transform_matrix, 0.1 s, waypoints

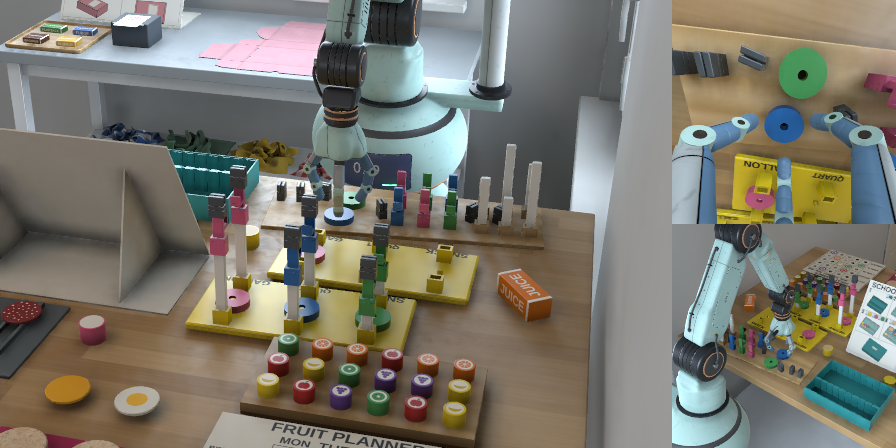R 371 -12 49, 0 0 -100, 33 94 0, 66, tips 0 -41 146, 36 21 146, -35 20 146. Base. Camera 1990 338 862, -87 -19 -46, -22 98 1
matrix: -0.944 0.329 0.003 0.371 0.329 0.944 -0.004 -0.012 -0.005 -0.003 -1.000 0.049; gripper: 0.066; thumb: 0.000 -0.041 0.146; index: 0.036 0.021 0.146; middle: -0.035 0.020 0.146
base: 0.000 0.000 0.000

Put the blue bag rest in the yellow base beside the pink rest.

matrix: -0.945 0.328 0.000 0.370 0.328 0.945 -0.004 -0.012 -0.001 -0.003 -1.000 0.046; gripper: 0.067
